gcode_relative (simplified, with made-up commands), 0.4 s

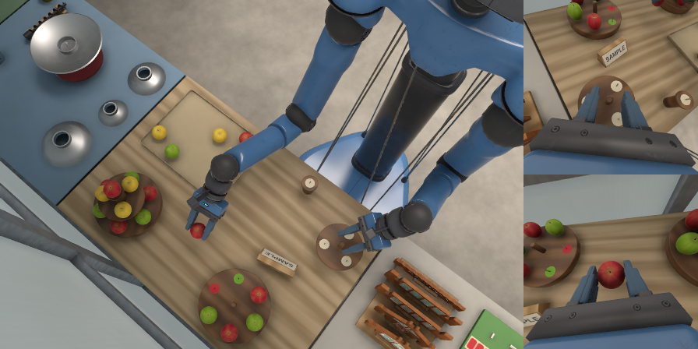R 659 -259 99, 72 8 -69, 11 -99 0, 46. L 429 97 133, 52 -43 -73, -63 -77 0, 40. Base. Camera 760 61 1373, -26 -21 -94, -62 78 0

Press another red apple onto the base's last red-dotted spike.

T1 G91 G1 X56.4 Y78.7 Z-0.4 A-0.3 B0.4 C10.0 S41.6
